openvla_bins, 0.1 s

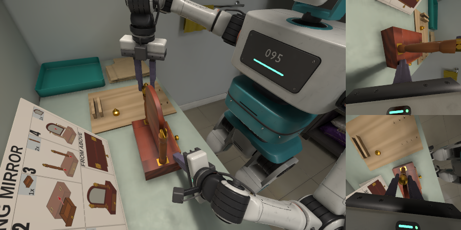R -94 -99 570, -6 72 70, 99 13 -4, 31. L 15 146 551, -37 -9 92, -21 -96 -18, 0. Base. Camera 1367, 6 -71 -70

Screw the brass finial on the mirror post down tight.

128 128 128 127 141 140 48 128 128 128 128 128 128 0 128 128 128
